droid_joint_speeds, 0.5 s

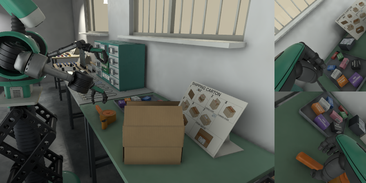R joints 65 2 -95 88 28 -80 85, 410 145 84, -5 -2 -100, 99 14 -5, 54, tips 15 12 125, 21 81 125, 4 82 125, -13 81 122, -27 83 109. L joints 4 69 10 124 71 -49 7, 490 274 345, 38 -18 -91, -83 38 -42, 0, tips 9 -42 122, 21 -48 125, 3 -52 126, -12 -51 122, -28 -53 109. Torso joints 328. Base. Camera 232 -1110 574, 34 89 -31, 94 -35 1

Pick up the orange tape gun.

[-0.17, -0.09, -0.14, -0.31, -0.15, 0.21, 0.12, 0.46, 0.000, -0.002, 0.000, 0.000, 0.000, 0.000, 0.000, -0.003, 0.000, 0.000, 0.000, 0.000, 0.000, 0.000, 0.000, 0.00, 0.00, 0.00, 0.00, 0.00, 0.00, 0.00, 1.00, 0.000, 0.000, 0.000, 0.000, 0.000, 0.000, 0.000, 0.000, 0.000, 0.000, 0.000, 0.000, 0.000, 0.000, 0.000, 0.002, 0.000, 0.000, 0.000]
